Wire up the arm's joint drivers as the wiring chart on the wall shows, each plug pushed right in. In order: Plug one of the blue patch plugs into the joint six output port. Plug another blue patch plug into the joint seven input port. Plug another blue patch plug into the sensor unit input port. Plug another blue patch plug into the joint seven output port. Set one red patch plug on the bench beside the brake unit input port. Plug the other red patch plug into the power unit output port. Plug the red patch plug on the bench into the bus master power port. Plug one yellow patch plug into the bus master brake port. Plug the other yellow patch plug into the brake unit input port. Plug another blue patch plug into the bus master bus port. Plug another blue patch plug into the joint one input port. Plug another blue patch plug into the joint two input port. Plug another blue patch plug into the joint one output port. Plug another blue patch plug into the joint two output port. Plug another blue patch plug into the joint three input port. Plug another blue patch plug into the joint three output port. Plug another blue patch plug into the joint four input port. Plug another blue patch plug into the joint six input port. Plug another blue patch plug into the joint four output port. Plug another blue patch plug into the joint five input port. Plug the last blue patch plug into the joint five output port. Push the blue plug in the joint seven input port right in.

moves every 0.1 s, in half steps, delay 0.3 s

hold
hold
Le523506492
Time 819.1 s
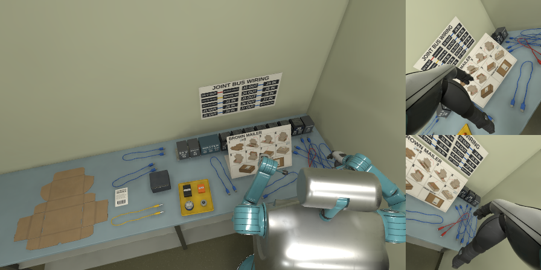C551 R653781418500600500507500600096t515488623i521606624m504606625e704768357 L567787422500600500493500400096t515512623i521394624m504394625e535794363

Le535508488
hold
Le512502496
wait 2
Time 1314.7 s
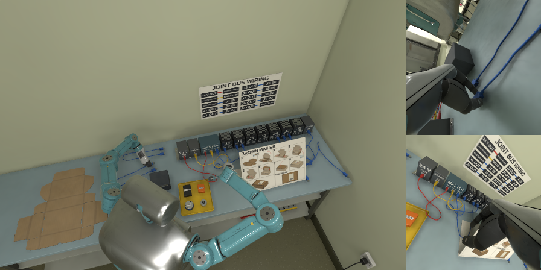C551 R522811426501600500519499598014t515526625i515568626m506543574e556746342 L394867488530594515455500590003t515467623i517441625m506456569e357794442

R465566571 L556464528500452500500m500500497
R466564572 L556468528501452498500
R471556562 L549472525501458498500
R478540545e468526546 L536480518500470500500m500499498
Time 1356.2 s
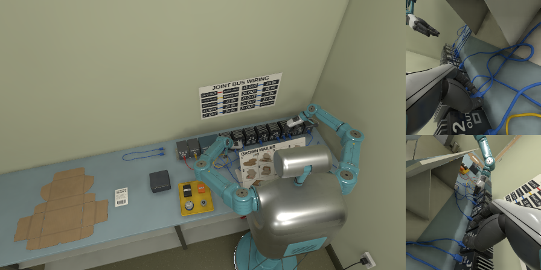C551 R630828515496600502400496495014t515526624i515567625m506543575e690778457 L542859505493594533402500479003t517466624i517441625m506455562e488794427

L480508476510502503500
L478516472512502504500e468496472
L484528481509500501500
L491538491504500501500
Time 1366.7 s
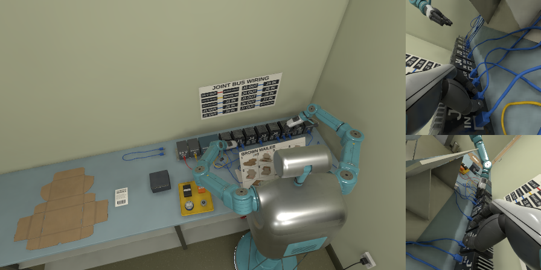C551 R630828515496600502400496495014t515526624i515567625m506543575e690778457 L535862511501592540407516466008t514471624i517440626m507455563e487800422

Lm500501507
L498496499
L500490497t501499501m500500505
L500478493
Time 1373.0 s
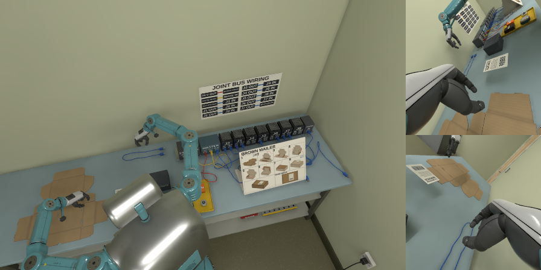C551 R386824496497600497402496481014t515526624i515567625m506543575e469775463 L315834402509599514443516420014t515474625i515433626m507457574e313785310

hold
hold
hold
hold
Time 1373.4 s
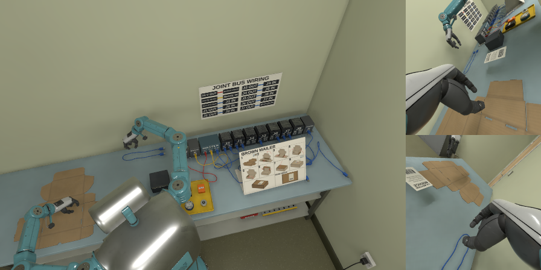C551 R374824492497600497403497478014t515526624i515567625m506543575e457775462 L305834396509599514445516418014t515474625i515433626m507457574e306785304

hold
hold
hold
hold
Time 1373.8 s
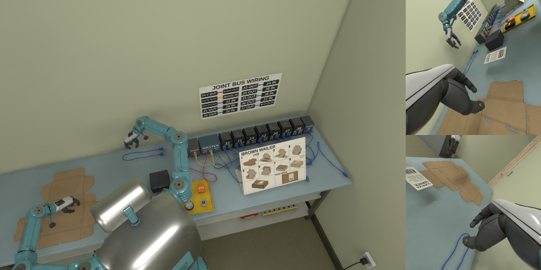C551 R375824492497600497403496478014t515526624i515567625m506543575e458775462 L306834397508599514445516418014t515474625i515433626m507457574e306785305

R507506505502508501500
R513512509503516500500 L500500500499500502500
R526522516506530499500
R534532521508542499500 L502500501496500502500
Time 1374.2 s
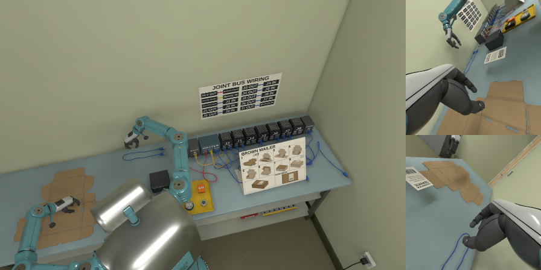C551 R375824492497600497403496478014t515526624i515567625m506543575e458775462 L306834397508599514445516418014t515474625i515433626m507457574e306785305

R545540527508552499500 L502500501495500504500
R547542531508558499500 L502498501495500504500
R549544532510560497500 L500498500495500504500
R549546532511562495500 L500500500495500504500
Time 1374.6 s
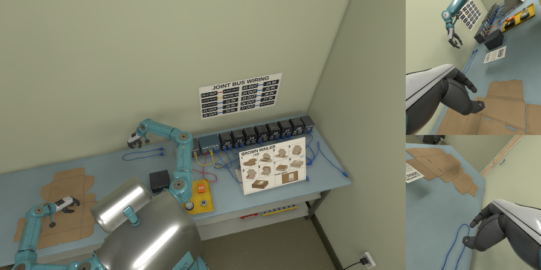C551 R380829496498600502400498499014t515526624i515567625m506543575e466776462 L306834397507599512445514418014t515474625i515433626m507457574e306785305

R549546532509562494500 L500502500495500504500
R549546535509562494500e506506499 L502500501495500504500
R548548536509564491500e493510500 L500498503495500504500
R545546537509564491500e482516502 L500500503495500504500
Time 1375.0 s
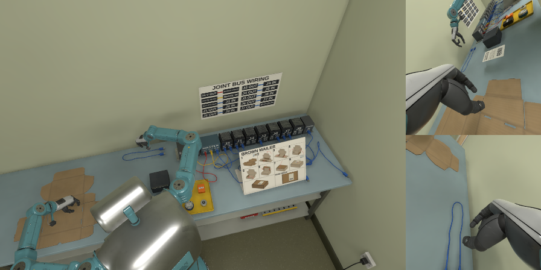C551 R391838503503600509409499541014t515526624i515567625m506543575e476776461 L306834397504600509444510417014t515474625i515433626m507457574e306784306

R542542542506562492500e469518502 L500500500495500504500
R538536547503560492500 L500500500494500501500
R528526547502556494500 L500500500496500502500
R520520544501548496500 L500502500496500502500
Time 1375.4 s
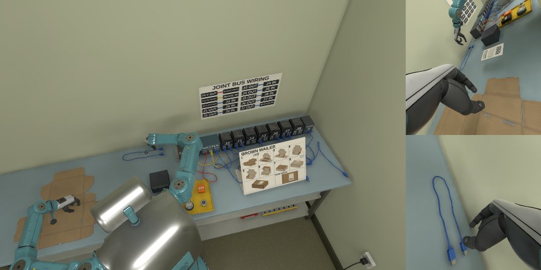C551 R401848510513598511437499578014t515526624i515567625m506543575e475778461 L306834397502600505444505417014t515474625i515433626m507457574e306782308

R512512535501534498500 L499500502498500503500
R506506526501522498500
R502502514
R500500503500502500500
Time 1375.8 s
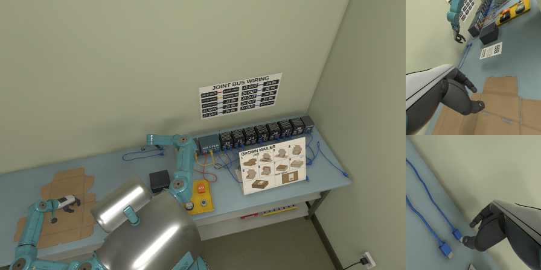C551 R408854520521598505473500596014t515526624i515567625m506543575e466782461 L306834397500600501444501417014t515474625i515433626m507457574e306781309

hold
R500500500
hold
hold
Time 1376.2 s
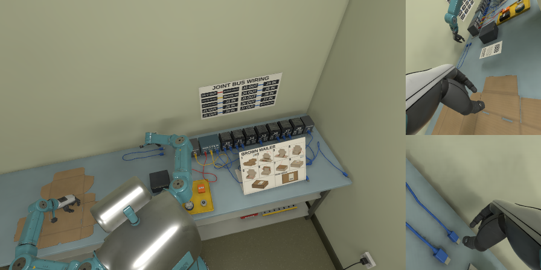C551 R409855523522598504483500598014t515526624i515567625m506543575e462783461 L306834397499600501444500417014t515474625i515433626m507457574e306781309

L501500498
L503498500
hold
hold
hold
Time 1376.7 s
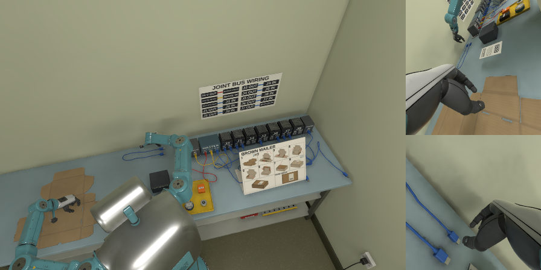C551 R409855523522598504483500598014t515526624i515567625m506543575e462783461 L306834397499600501444500417014t515474625i515433626m507457574e306781309

R500508500500502500500
R500520497
R498534496500504500500
R495542497502506501500
R497542498
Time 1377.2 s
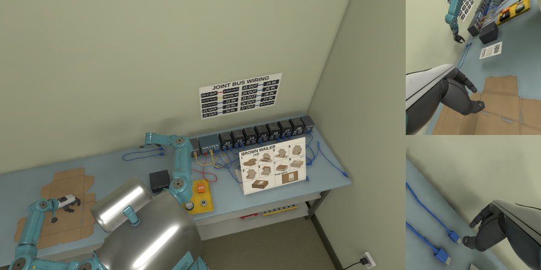C551 R409856523522598503483500599014t515526624i515567625m506543575e462783461 L306834397499600501444500417014t515474625i515433626m507457574e306781309

R498536496500504500500
R500528497
R498522499
R500516500
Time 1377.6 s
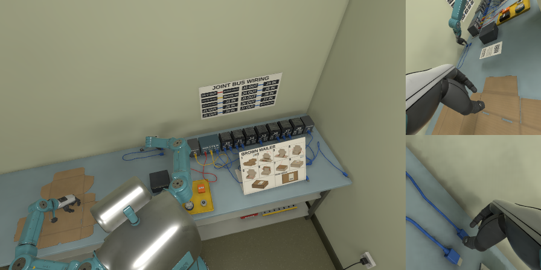C551 R408865522522598503486500599014t515526624i515567625m506543575e458788460 L306834397499600501444500417014t515474625i515433626m507457574e306781309

R502510501
hold
hold
hold
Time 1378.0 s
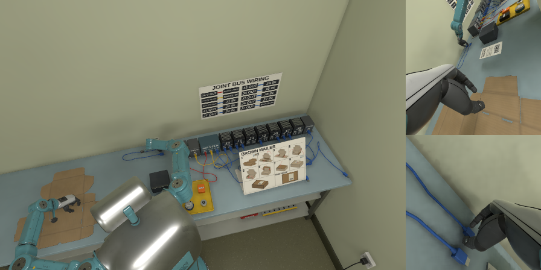C551 R408869522522598503488500599014t515526624i515567625m506543575e456791459 L306834397499600501444500417014t515474625i515433626m507457574e306781309

Rt501504500i500497500
hold
Rt500504500i500497500
Rt500503500i500497500
Rt500503500i500497500
Ri500497500
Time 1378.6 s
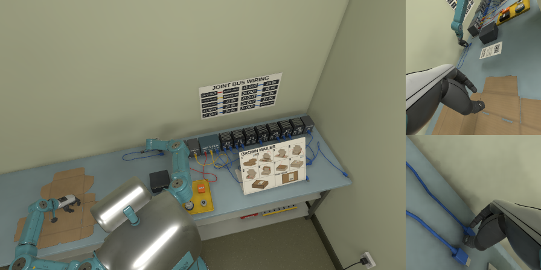C551 R408869522522598503487500599010t515529624i516565625m506543575e456791459 L306834397499600501444500417014t515474625i515433626m507457574e306781309

Rt500503500i500496500
Rt500503500
Rt500501499i500498499
Rt500508497i501492497m500500498
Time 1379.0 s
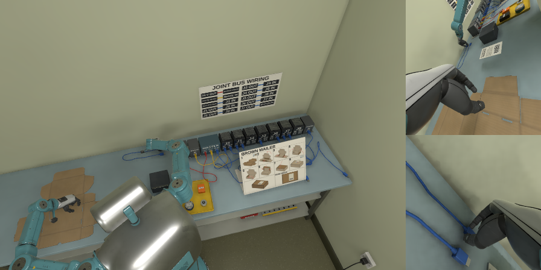C551 R408869522522598503487500599005t515532624i516562625m506543575e456791459 L306834397499600501444500417014t515474625i515433626m507457574e306781309

Rt501515495i502486495m500500497
Rt502517494i503485494
R497498500500498500500t502516495m500500497
R497492500500496500500i503485494m500500497
R493482500500492500500m500500497e505482506
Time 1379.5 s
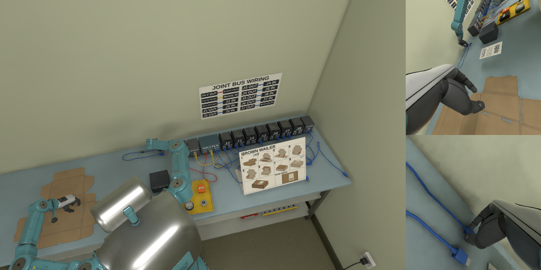C551 R408869522522598503487500599003t515533623i516560625m506543573e456791459 L306834397499600501444500417014t515474625i515433626m507457574e306781309

R488472499500486500500m500500497
R478466497500478500500
R463466493500468500500m500500497
R449470489500458500500
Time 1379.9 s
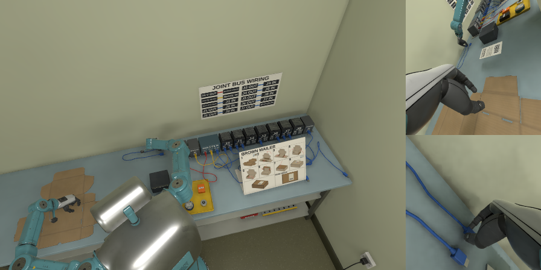C551 R407868522522598504484500599002t515534623i517559625m506543570e457789459 L306834397499600501444500417014t515474625i515433626m507457574e306781309

R438476483500450500500m500500497
R431480480500444500500
R427482475499440502500i501485495m500501497
R427484468499440502500
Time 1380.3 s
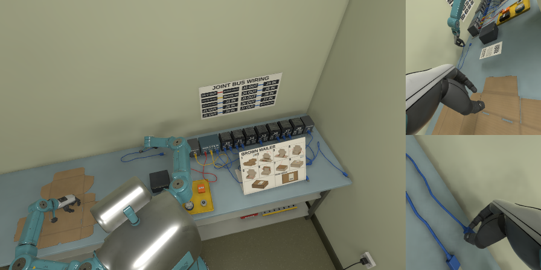C551 R400861521520598509462500592002t515534623i517559625m506544566e458786460 L306834397499600501444500417014t515474625i515433626m507457574e306781309

R426488455500442500500e478490499
R427494441500442500500
R430498429500442500500
R435506415500446500500
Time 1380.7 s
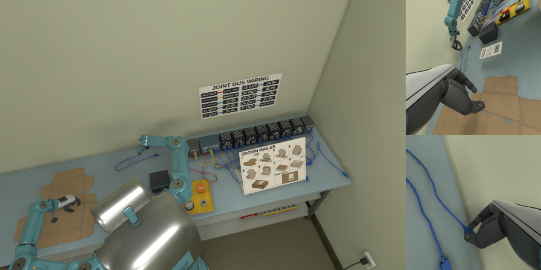C551 R384857516515598516427500568003t515534623i516560625m506544563e456784460 L306834397499600501444500417014t515474625i515433626m507457574e306781309

R443512411500450500500
R454518406497456500500
R468526406497464500500e492506497
R481532416500472500500 L500500500
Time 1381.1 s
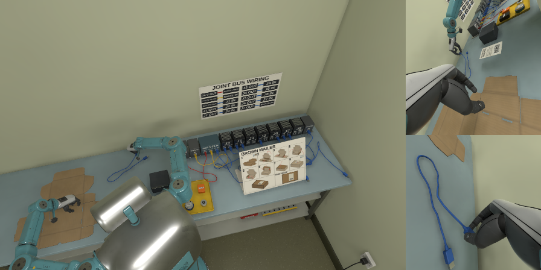C551 R369856501507597521405500532003t515534623i516560625m506545563e452784460 L306834397499600501444500417014t515474625i515433626m507457574e306781309

R490534434500480500500
R497536456
R498530479499496502500
R499524492
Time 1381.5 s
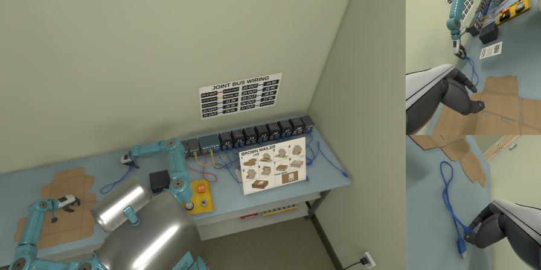C551 R361861482501597522400500505003t515534623i516560625m506545563e450786459 L306834397499600501444500417014t515474625i515433626m507457574e306781309

R500516500500498500500
R502510501
hold
hold
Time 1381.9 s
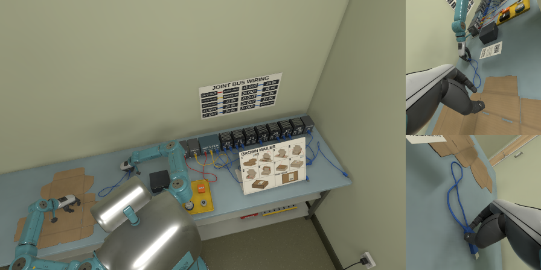C551 R360868475499598522400499499003t515534623i516560625m506545563e449790458 L306834397499600501444500417014t515474625i515433626m507457574e306781309

hold
R503494500498502499500
R504482498498504499500
R512470494500508500500
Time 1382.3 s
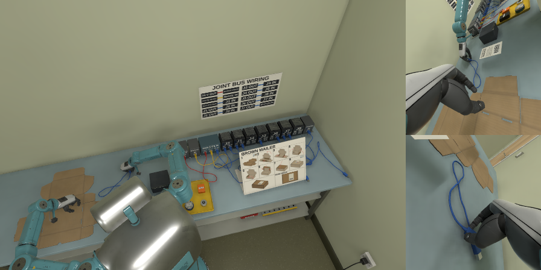C551 R361869475499598522400500499003t515534623i516560625m506545563e449790458 L306834397499600501444500417014t515474625i515433626m507457574e306781309

R521460491500512500500
R532452486500518500500
R543448484500526500500
R555450480500530500500
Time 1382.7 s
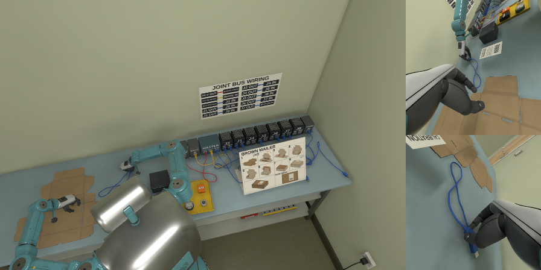C551 R362866475501598521400500502003t515534623i516560625m506545563e451788459 L306834397499600501444500417014t515474625i515433626m507457574e306781309

R564454479498534499500e555480505
R567458481498536499500
R565460480501534498500
R557464482501530498500
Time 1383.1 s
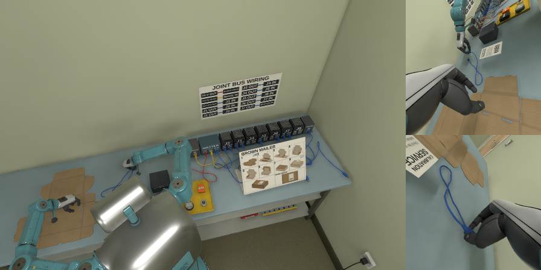C551 R371855471504598521402500519003t515534623i516560625m506545563e462785461 L306834397499600501444501417014t515474625i515433626m507457574e306781309

R546470486498526499500
R534480490498518499500
R522488493500512497500
R510494497
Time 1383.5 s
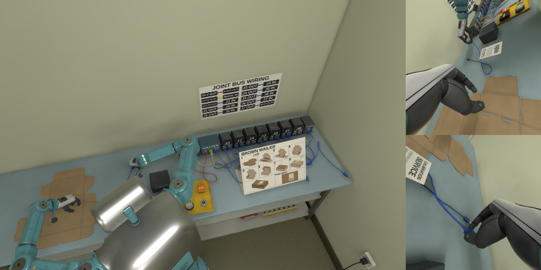C551 R385846467509598520410499543003t515534623i516560625m506545563e473782461 L306834397499600501444500417014t515474625i515433626m507457574e306781309

hold
R500500500500500500500
hold
hold
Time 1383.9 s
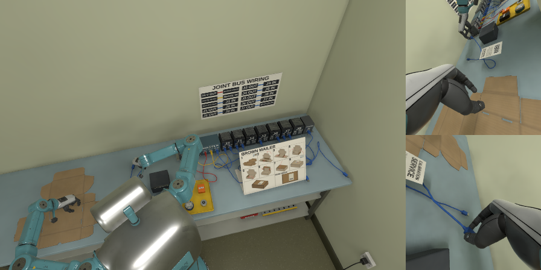C551 R390843466512598518415500552003t515534623i516560625m506545563e476781460 L306834397499600501444500417014t515474625i515433626m507457574e306781309

hold
hold
hold
hold
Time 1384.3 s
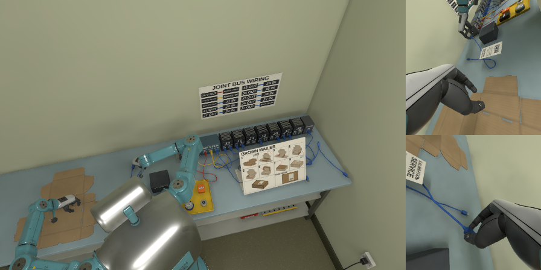C551 R391843466512598518415500552003t515534623i516560625m506545563e476781460 L306834397499600501444500417014t515474625i515433626m507457574e306781309

R507498505 L488506496500502503500
R513494509500502500500 L471512492502504504500
R524488517 L447520485506506509500
R533486523500504500500 L429526479509510511500
R536484528500504500500 L420532475510512514500
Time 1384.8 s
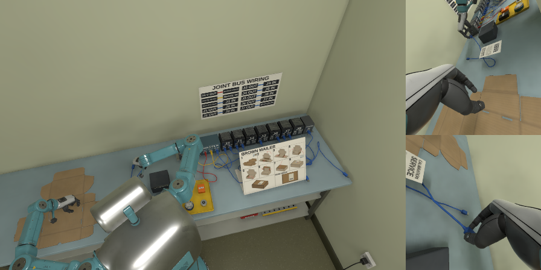C551 R391843466512598518415500552003t515534623i516560625m506545563e477781460 L304835396498600501443500418014t515474625i515433626m507457574e306781309

R536486528500504500500 L421530476510510514500
R528488522500504500500 L439524482507508510500
R520492514 L462516488505506506500
L482508495
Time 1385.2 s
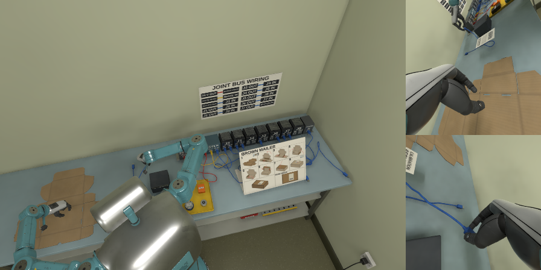C551 R398840472512598518416500554003t515534623i516560625m506545563e484779459 L289840392490599508437500422014t515474625i515433626m507457574e306785308

L494502498500500503500
hold
hold
hold
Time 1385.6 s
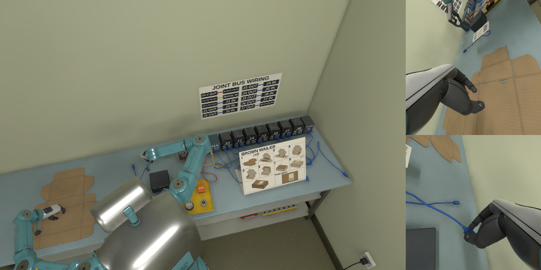C551 R402838474512598518417500556003t515534623i516560625m506545563e488778458 L281843390487598512435501424014t515474625i515433626m507457574e307787309

hold
hold
hold
hold
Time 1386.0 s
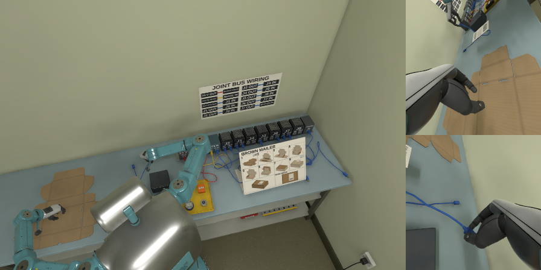C551 R402838474512598518417500556003t515534623i516560625m506545563e488778458 L281843390486598512435500424014t515474625i515433626m507457574e307787309

hold
R496500499 B500500498
R493500500 B500500497
R491500499500498500500 B500500496
R490500497 B500499495
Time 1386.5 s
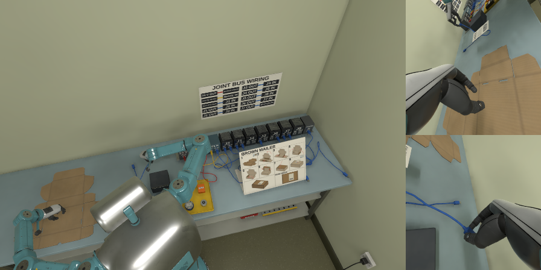C551 R402838474512598518417500556003t515534623i516560625m506545563e488778458 L281843390486598512435500424014t515474625i515433626m507457574e307787309

R488500496500496500500 B500499493
R485500497 B500500492
R481500496500496500500e481494506 B500500491
R477498494500496500500 B500500490
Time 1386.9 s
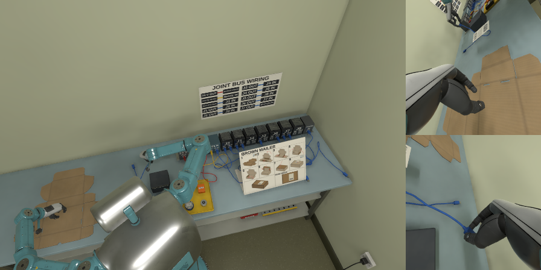C551 R402838474512598518417500556003t515534623i516560625m506545563e488778458 L282843392486598512434500425014t515474625i515433626m507457574e307787310

R477500494500496500500 B500500489
R477500494500496500500 B500499488
R473500493500494500500 B500499487
R471500492499494502500 B500500487
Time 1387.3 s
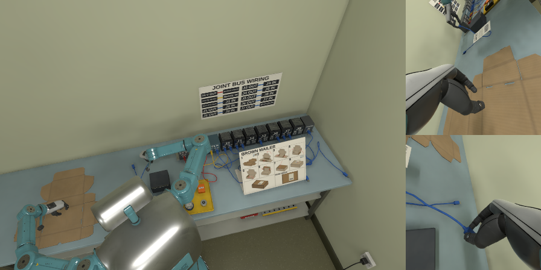C551 R402838474513598518417500556003t515534623i516560625m506545563e488777457 L284843397487598513432500427014t515474625i515433626m507457574e306787314

R469500492500494500500 B500500486
R467500491500492500500 B500499484
R467500491500492500500 B501499483
R467500491500494500500 B501499482
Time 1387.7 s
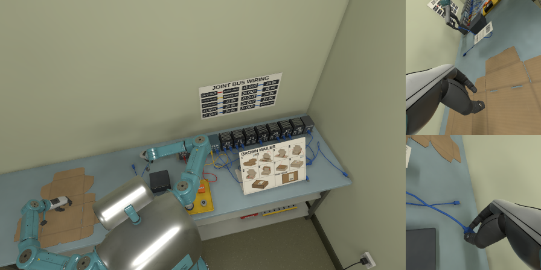C551 R402838474512598518417500556003t515534623i516560625m506545563e488778457 L287843403487598513429500430014t515474625i515433626m507457574e306787319

R461500489500492500500 B500499482
R459500488500492500500 B500500481
R459498488502492501500 B500500480
R458500490502492501500 B500499479
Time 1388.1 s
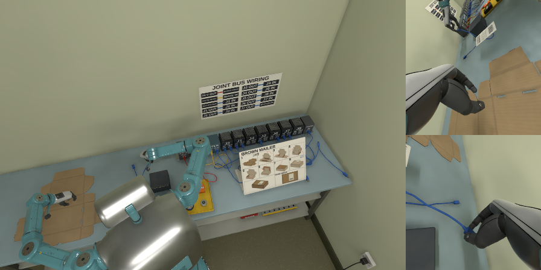C551 R402838474513598518417501556003t515534623i516560625m506545563e488779456 L291843411488598514425500434014t515474625i515433626m507457574e305787326

R458500490499490502500e461496507 B500499479
R456500489499490502500 B500499478
R453498487500490500500 B500499478
R453500487500490500500 B500499478
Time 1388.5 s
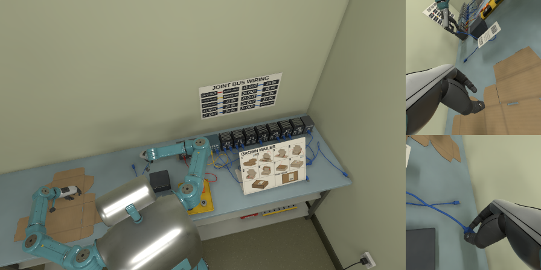C551 R402838474513598518417500556003t515534623i516560625m506545563e488780454 L296843420489598514421500439014t515474625i515433626m507457574e305787334

R452500488500490500500 B501499477
R452500488500492500500 B501499476
R452500488500490500500 B500499476
R452500485500490500500 B500499476
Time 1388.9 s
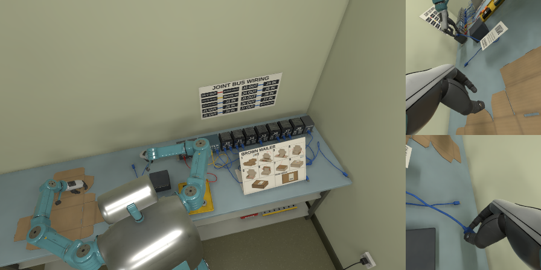C551 R402838474512598518417500555003t515534623i516560625m506545563e489780452 L303843429490598515417500444014t515474625i515433626m507457574e306787343

R452500485502490501500 B500499476
R450500487502490501500 B500499476
R450500487500490500500e456498503 B500500476
R450500487500490500500e456496503 B500500476
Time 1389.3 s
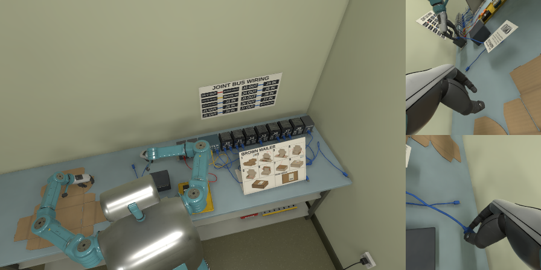C551 R402838474513598518417501556003t515534623i516560625m506545563e488780449 L311843439491598516413500451014t515474625i515433626m507457574e307787353

R450500487500490500500e459498503 B500499476
R450500487499490502500e460500501 Le497492500 B501499476
R452498488499490502500 B501499476
R452500488500490500500 B500499476
